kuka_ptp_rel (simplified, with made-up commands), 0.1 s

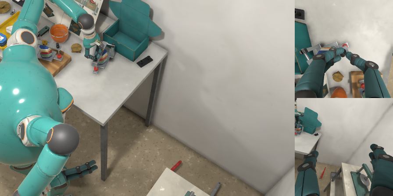R joints 168 65 74 144 -132 -115 -132, 155 -370 347, 90 42 -9, 40 -76 52, 126, tips 0 -75 146, 12 74 147, -12 74 147. L joints 68 88 -51 134 -89 80 -86, 360 261 133, 14 -8 -99, -86 -50 -9, 7, tips 0 13 145, 12 -7 146, -12 -14 146. Torso joints 474. Base. Camera 82 -967 1629, 25 51 -83, 95 -31 10

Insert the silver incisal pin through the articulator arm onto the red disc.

R: PTP_REL {A1 0.06, A2 0.00, A3 -0.22, A4 0.08, A5 -0.22, A6 0.00, A7 -0.17}
L: PTP_REL {A1 -2.17, A2 5.54, A3 2.60, A4 0.51, A5 4.41, A6 -5.01, A7 -4.47}
L: GRIP(37.7)
L: SET_thumb({thumb_x 0.0, thumb_y 6.5, thumb_z 0.0})
L: SET_index({index_x 0.0, index_y -5.9, index_z 0.2})
L: SET_middle({middle_x 0.0, middle_y -4.9, middle_z -0.1})
